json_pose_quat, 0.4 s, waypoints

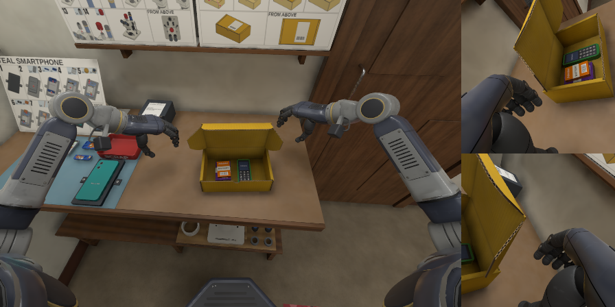R 560 -192 162, 18 23 -96, 67 68 29, 60, tips 15 9 124, 21 85 126, 4 85 125, -13 85 121, -27 87 109. L 495 205 151, 6 -12 -99, -49 86 -13, 60, tips 15 -9 124, 21 -84 125, 4 -84 126, -12 -85 122, -28 -87 110. Base. Head 0 50. Camera 111 0 585, 64 0 -77, 0 -100 0
{"right": {"position": [0.560, -0.192, 0.162], "rotation": [0.040, 0.374, 0.916, 0.141], "gripper": 0.060, "thumb": [0.015, 0.009, 0.124], "index": [0.021, 0.085, 0.126], "middle": [0.004, 0.085, 0.125], "ring": [-0.013, 0.085, 0.121], "little": [-0.027, 0.087, 0.109]}, "left": {"position": [0.495, 0.205, 0.151], "rotation": [0.015, -0.257, 0.964, -0.065], "gripper": 0.060, "thumb": [0.015, -0.009, 0.124], "index": [0.021, -0.084, 0.125], "middle": [0.004, -0.084, 0.126], "ring": [-0.012, -0.085, 0.122], "little": [-0.028, -0.087, 0.110]}, "base": [0.000, 0.000, 0.000], "head": [-0.001, 0.871]}

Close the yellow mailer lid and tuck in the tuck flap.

{"right": {"position": [0.563, -0.167, 0.171], "rotation": [0.041, 0.383, 0.910, 0.151], "thumb": [0.016, 0.009, 0.124], "ring": [-0.012, 0.086, 0.121]}, "left": {"position": [0.557, 0.168, 0.170], "rotation": [0.043, -0.349, 0.927, -0.130], "little": [-0.027, -0.087, 0.110]}}
